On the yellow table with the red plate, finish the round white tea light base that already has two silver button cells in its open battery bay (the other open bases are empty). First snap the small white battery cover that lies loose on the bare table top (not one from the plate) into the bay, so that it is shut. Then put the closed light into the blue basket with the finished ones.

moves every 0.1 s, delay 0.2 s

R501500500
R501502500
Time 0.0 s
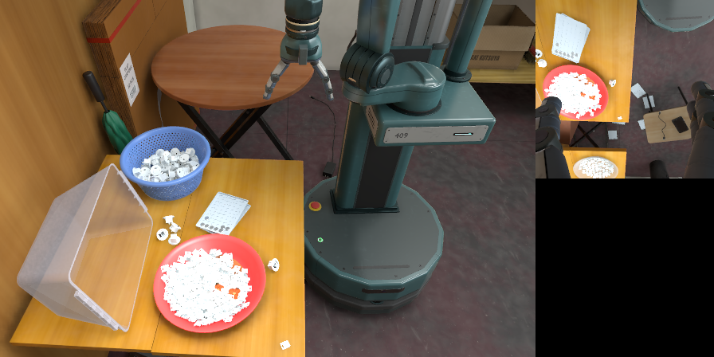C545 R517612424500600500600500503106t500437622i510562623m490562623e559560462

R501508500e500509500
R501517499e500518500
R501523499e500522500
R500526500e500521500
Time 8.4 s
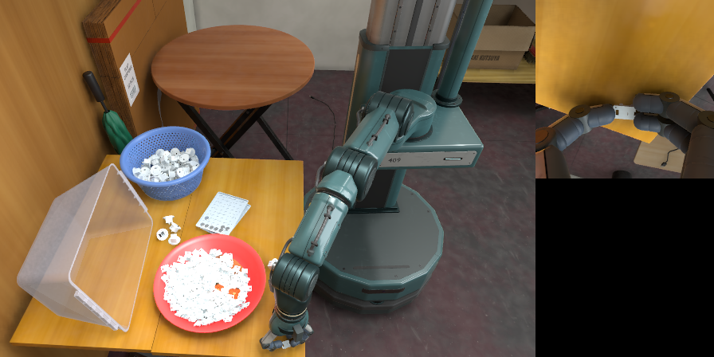C545 R510708338495599491591508540013t500485607i510512607m490513608e541636391

Ri500499501m500497500
Rt500503498i500498500m500496499
hold
Rt500504498i500498500m500495498
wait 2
R500498501m500495499
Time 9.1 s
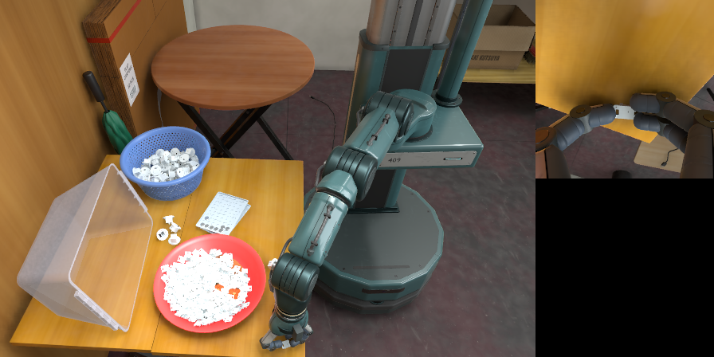C545 R510708338495599491591508540011t500486607i510510608m490513609e541636391

R500497501
R501495501
R501493501t500504499
R501491501
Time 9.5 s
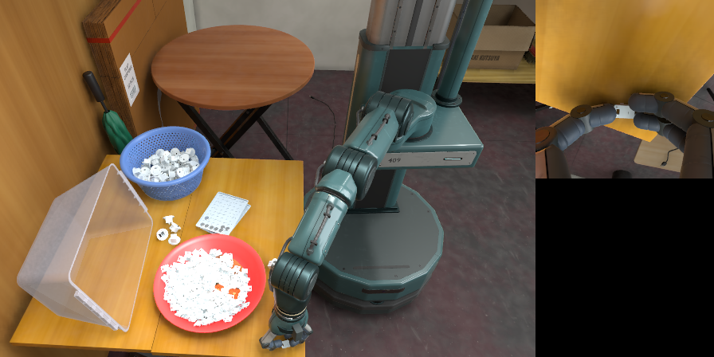C545 R510707338495599491591508540011t500486607i510510608m490513610e541635391

R501490500t500503499
R501492500
R501495501m500494497
R500497501
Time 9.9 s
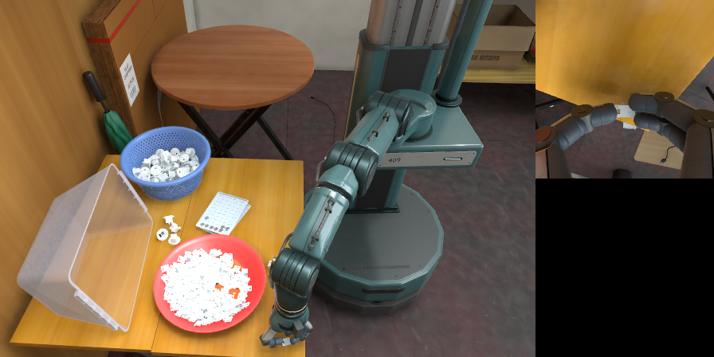C545 R510704337495599491591508540010t500487608i510510608m490513610e541633391

hold
hold
R501487504
R502477510502500502500
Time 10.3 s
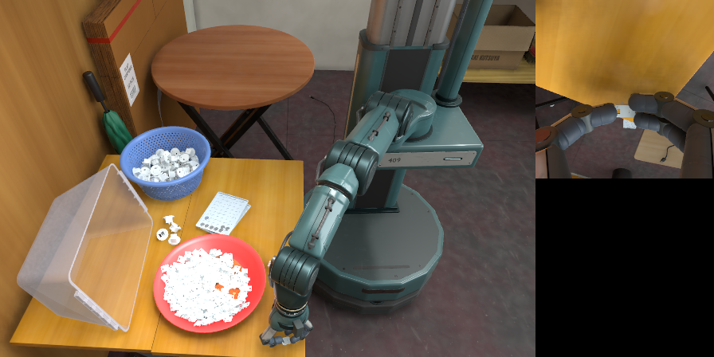C545 R510703337495599491591508540010t500487608i510510608m490513610e541633391

R506477526511497508500
R509483540520493514500
R510490541523485517500e519476503
R509496537524478517500
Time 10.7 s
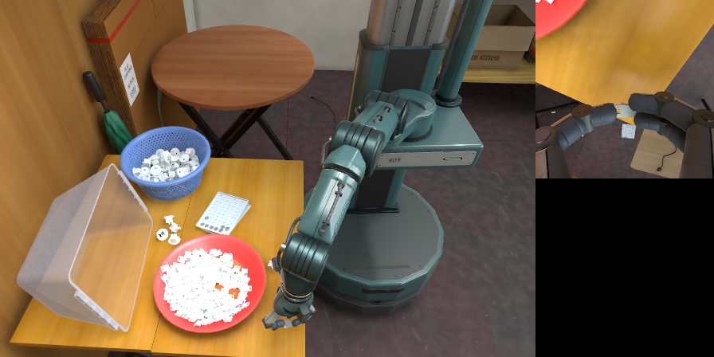C545 R512694348483598506588512546010t500487608i510509608m490513610e545618394

R508499534524474515500
R508499531524473513500
R507500531524474513500
R507501533522475513500
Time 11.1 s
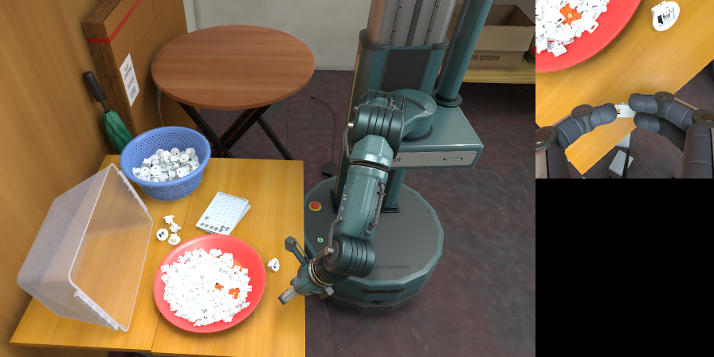C545 R515693364454585527561508579010t500487608i510509608m490513610e553612394

R505504534520476514500
R503508532517478514500
R498512521511487508500
R494513509504496503500
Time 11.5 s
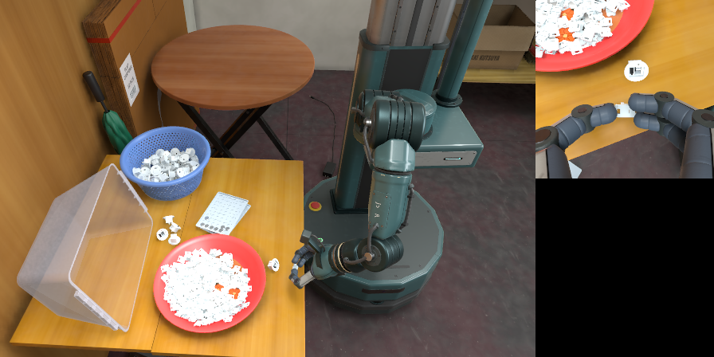C545 R516695378428563527528491596010t500487608i510509608m490513610e561611395

R495509503
hold
hold
hold
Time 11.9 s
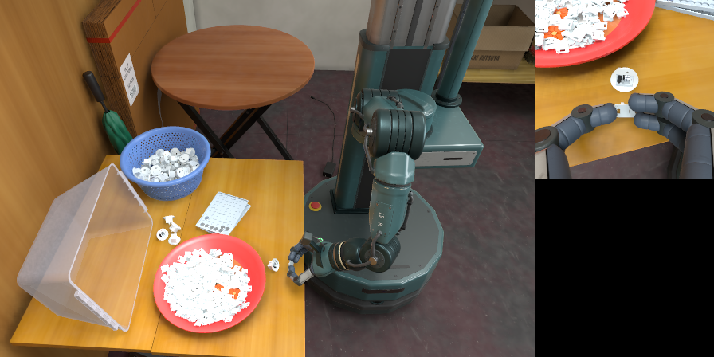C545 R514699380425560527525488596010t500487608i510509608m490513610e560615394

R498500501500501501500
R494500502501502503500
R491500504502503505500
R489501505502503507500
R489502505502503507500
